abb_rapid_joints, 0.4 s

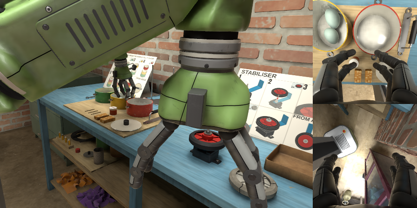R joints -13 -54 95 77 112 159 146, 368 -123 219, 2 4 -100, 93 -38 1, 126, tips 18 -74 147, 18 74 147, -18 74 147, -18 -74 147. L joints 80 1 61 38 42 -113 92, 193 696 111, 11 12 -99, 71 -71 -1, 43, tips 18 30 147, 18 -29 146, -18 -29 146, -18 29 146. Torso joints 751. Base. Camera 305 -356 396, 4 95 -29, 100 -3 4
T_ROB_R: MoveAbsJ [-12.7,-53.6,95.2,77.1,112.4,159.2,146.1], vmax, fine, tool0;
T_ROB_R: g_MoveTo 126.1;
T_ROB_R: Set_thumb [18.4,-73.8,146.7];
T_ROB_R: Set_index [18.4,73.7,146.7];
T_ROB_R: Set_middle [-18.4,73.7,146.7];
T_ROB_R: Set_ring [-18.4,-73.7,146.7];
T_ROB_L: MoveAbsJ [79.9,1.1,60.6,38.4,42.1,-112.6,92.4], vmax, fine, tool0;
T_ROB_L: g_MoveTo 43.1;
T_ROB_L: Set_thumb [18.1,29.6,146.7];
T_ROB_L: Set_index [18.4,-29.5,146.5];
T_ROB_L: Set_middle [-18.4,-28.7,146.1];
T_ROB_L: Set_ring [-18.4,29.5,146.4];
Set_torso [750.7];
Set_base [0.0,0.0,0.0];

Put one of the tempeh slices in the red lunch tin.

T_ROB_R: MoveAbsJ [-12.8,-53.6,95.2,77.2,112.4,159.3,146.2], vmax, fine, tool0;
T_ROB_L: MoveAbsJ [85.7,-21.1,72.4,50.8,45.2,-117.7,89.6], vmax, fine, tool0;
T_ROB_L: g_MoveTo 28.4;
T_ROB_L: Set_thumb [18.1,25.3,145.8];
T_ROB_L: Set_index [18.4,-23.6,145.6];
T_ROB_L: Set_middle [-18.4,-23.7,145.3];
T_ROB_L: Set_ring [-18.4,23.0,145.3];
Set_base [-0.1,0.1,0.0];
